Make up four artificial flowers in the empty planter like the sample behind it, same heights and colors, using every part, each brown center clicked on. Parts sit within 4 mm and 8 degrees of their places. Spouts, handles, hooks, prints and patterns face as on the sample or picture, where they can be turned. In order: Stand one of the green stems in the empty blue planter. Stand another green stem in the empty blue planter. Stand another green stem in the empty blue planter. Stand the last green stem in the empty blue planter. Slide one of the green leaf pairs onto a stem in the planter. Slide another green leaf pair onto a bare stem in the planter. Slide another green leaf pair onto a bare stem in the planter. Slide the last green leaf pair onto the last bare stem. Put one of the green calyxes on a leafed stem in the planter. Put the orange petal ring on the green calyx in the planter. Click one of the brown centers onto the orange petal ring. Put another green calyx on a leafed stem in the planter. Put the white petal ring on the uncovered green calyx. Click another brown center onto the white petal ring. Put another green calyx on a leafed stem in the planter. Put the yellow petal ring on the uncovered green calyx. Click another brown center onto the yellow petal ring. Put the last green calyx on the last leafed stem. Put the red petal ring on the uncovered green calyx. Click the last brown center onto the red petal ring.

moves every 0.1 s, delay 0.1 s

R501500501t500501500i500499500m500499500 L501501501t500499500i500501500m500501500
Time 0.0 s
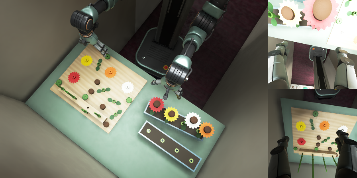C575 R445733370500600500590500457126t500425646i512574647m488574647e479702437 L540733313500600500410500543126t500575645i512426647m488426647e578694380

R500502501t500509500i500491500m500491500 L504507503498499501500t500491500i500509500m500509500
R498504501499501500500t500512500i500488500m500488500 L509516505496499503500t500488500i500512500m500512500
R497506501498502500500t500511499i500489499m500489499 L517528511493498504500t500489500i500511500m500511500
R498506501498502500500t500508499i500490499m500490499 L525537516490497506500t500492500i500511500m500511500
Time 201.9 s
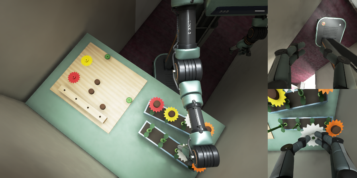C575 R556724238501600499584499445011t500486645i512514646m488515646e550676317 L666788390503600500400503497039t500529645i512472647m488472647e664679451

hold
R500501501t500506498i500494498m500495499
R500502500t500502499i500498499m500498499
Rt500499500i500501500m500501500
Rt500498500i500502500m500502500
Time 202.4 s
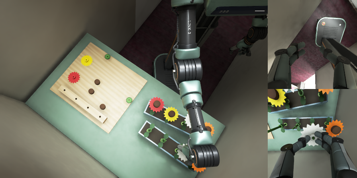C575 R557724238501600499584499445011t500486645i512514646m488515646e550676317 L666788390503600500400503497039t500529645i512472647m488472647e664679451

Rt500497500i500503500m500503500
R499499501t500496500i500504500m500504500
R499489501t500488500i500513500m500512500
R498480501t500484500i500516500m500515500
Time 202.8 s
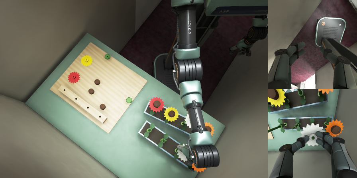C575 R557724238501600499584499445018t500482645i512517646m488518646e550676317 L666788390503600500400503497039t500529645i512472647m488472647e664679451

R492476503t500487500
R481479505m500507500
R466490509500499500500t500497500i500503500
R453501514500498500500
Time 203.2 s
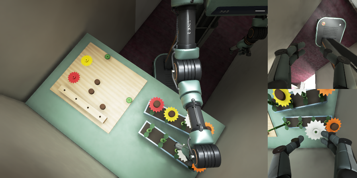C575 R553715239501600499584499445048t500467645i512532647m488532647e548676317 L666788390503600500400503497039t500529645i512472647m488472647e664679451

R447511518500498500500
R447516519499499500500
R450520520499499500500
R453521521499498501500
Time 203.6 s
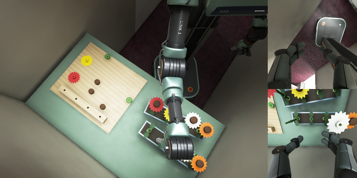C575 R532718245501600498585498447050t500466645i512533647m488533647e534683322 L666788390503600500400503497039t500529645i512472647m488472647e664679451

R454524523
R455526524500499501500
R456528525500498500500
R458528525
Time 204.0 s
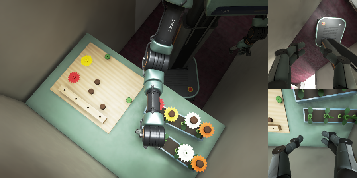C575 R512727254500600497586499449050t500466645i512533647m488533647e520689333 L666788390503600500400503497039t500529645i512472647m488472647e664679451

R459530527499499500500
R461530527499499500500
R462530528499498501500
R463531529
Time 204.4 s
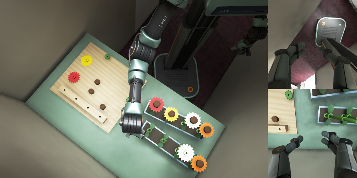C575 R495740265500600496587498451050t500466645i512533647m488533647e506691345 L666788390503600500400503497039t500529645i512472647m488472647e664679451

R463533530500499500500
R464533529500499500500
R465533530499498500500
R465533531
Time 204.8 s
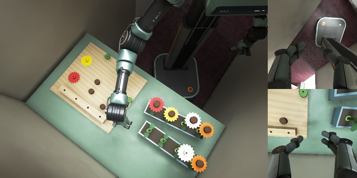C575 R479753277500600496588498452050t500466645i512533647m488533647e496691357 L666788390503600500400503497039t500529645i512472647m488472647e664679451

R466533531499499501500
R466533530500499501500
R466533531500498500500
R468530529
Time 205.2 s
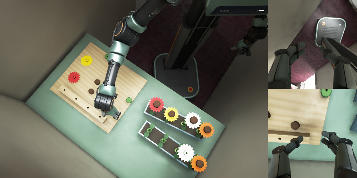C575 R464766290499600495589498454050t500466645i512533647m488533647e490689365 L666788390503600500400503497039t500529645i512472647m488472647e664679451

R475522522499499501500
R484515515
R491509508
R495505504
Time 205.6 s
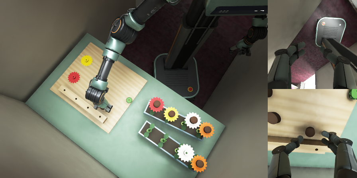C575 R453776300500600494590498456050t500466645i512533647m488533647e488688368 L666788390503600500400503497039t500529645i512472647m488472647e664679451

R499503501
hold
hold
hold
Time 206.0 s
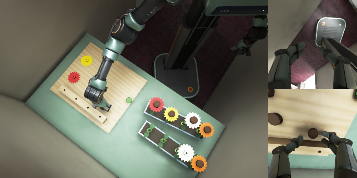C575 R452778301499600494590498456050t500466645i512533647m488533647e488688367 L666788390503600500400503497039t500529645i512472647m488472647e664679451

hold
hold
R501500500
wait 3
R500510499t500505500i500495500m500495500
R501517498
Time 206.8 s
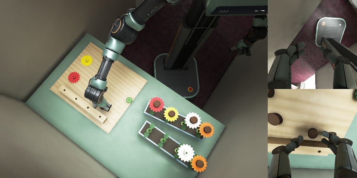C575 R452777301499600494590498456050t500466645i512533647m488533647e488688367 L666788390503600500400503497039t500529645i512472647m488472647e664679451

R502517499i500495500m500495500
R501511500500499500500t500505500i500495500m500495500
R501506500i500495500m500495500
Rt500505500i500495500m500495500
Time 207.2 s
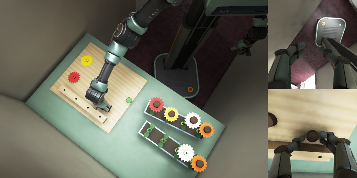C575 R453783300500600494590498456039t500471645i512527647m488527647e491689363 L666788390503600500400503497039t500529645i512472647m488472647e664679451

R500501500t500504500i500495500m500495500
Rt500504500i500495500m500495500
R500501500t500504500i500495500m500495500
Rt500499500i500495500m500500499
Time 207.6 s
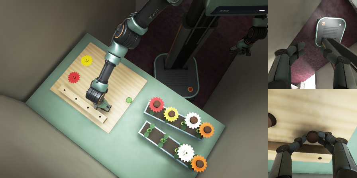C575 R453784300500600494590498457028t500476645i512522647m488522647e492689362 L666788390503600500400503497039t500529645i512472647m488472647e664679451

Rt500502499i500499499m500498499
Rt500506499i500497499m500496499
Rt500509498i500496499m500494499
Rt500507498i500496499m500495499
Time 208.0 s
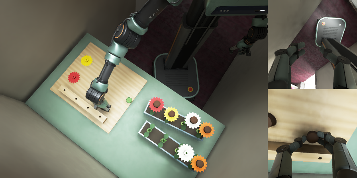C575 R453784300500600494590498457027t500477645i512520647m488521646e492689362 L666788390503600500400503497039t500529645i512472647m488472647e664679451

R500500500i500495498m500494498
R499500500
Rt500506498
R500501500
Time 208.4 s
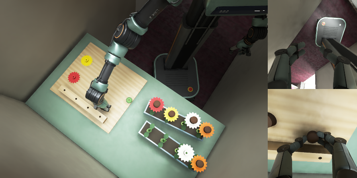C575 R452784300500600494590498457025t500478645i512520646m488521646e492689362 L666788390503600500400503497039t500529645i512472647m488472647e664679451

hold
hold
R500490500
R501478499
R507465494501499500500
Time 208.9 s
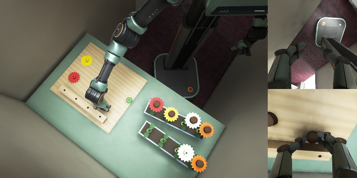C575 R452781300499600494590498457025t500478645i512519646m488521646e491689363 L666788390503600500400503497039t500529645i512472647m488472647e664679451

R515460487501498500500
R522458479501497500500t500507498m500494499
R527461475500497499500t500508498i500495499
R530463471500497499500
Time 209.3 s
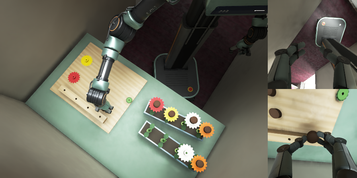C575 R459764294499600495591499459025t500478645i512519646m488521646e486686369 L666788390503600500400503497039t500529645i512472647m488472647e664679451

R532465471i500494499m500493498
R534467471501497500500
R535468470501497500500
R536470470500497499500
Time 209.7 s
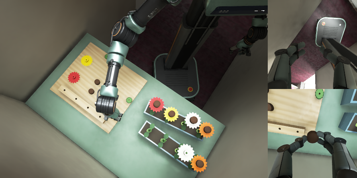C575 R472749282500600496593499463025t500478645i512520647m488521647e489687363 L666788390503600500400503497039t500529645i512472647m488472647e664679451

R537471470500497499500
R538472471500497500500
R539473472500497500500
R541474472500497500500
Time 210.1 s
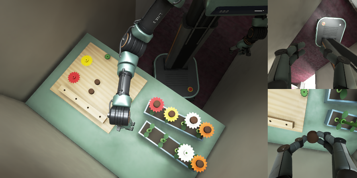C575 R488737269500600496594498467025t500478645i512519647m488521647e498689351 L666788390503600500400503497039t500529645i512472647m488472647e664679451

R541475473500497500500
R542477474500497500500
R543479475500497500500
R544480476500497500500
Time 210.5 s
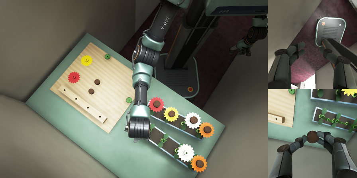C575 R505726258501600496596498471025t500478645i512519647m488521647e511689338 L666788390503600500400503497039t500529645i512472647m488472647e664679451

R546481476500497500500
R547483477499497500500
R548485478499497500500
R550488479499497500500
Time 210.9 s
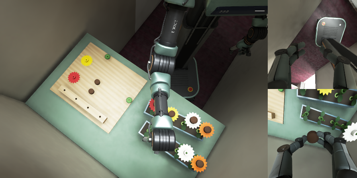C575 R525718248501600495597498476025t500478645i512519647m488521647e527686327 L666788390503600500400503497039t500529645i512472647m488472647e664679451

R548491480499497500500
R545493480499497500500
R540495482499497500500
R528497488
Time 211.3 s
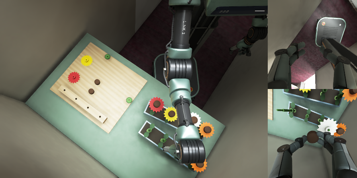C575 R545714239501600495598498480025t500478645i512519647m488521647e542679319 L666788390503600500400503497039t500529645i512472647m488472647e664679451

R515499494
R506500498
hold
hold
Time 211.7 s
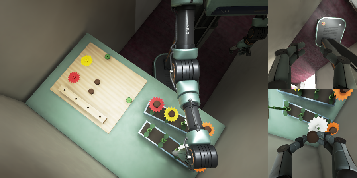C575 R551714236501600494598498481025t500478645i512519647m488521647e547675316 L666788390503600500400503497039t500529645i512472647m488472647e664679451

hold
hold
hold
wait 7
R512507505
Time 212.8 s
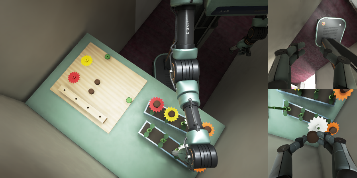C575 R551714236501600494598498481025t500478645i512519647m488521647e547675316 L666788390503600500400503497039t500529645i512472647m488472647e664679451

R522512508499500499500
R518513507
R507510503
R500509501
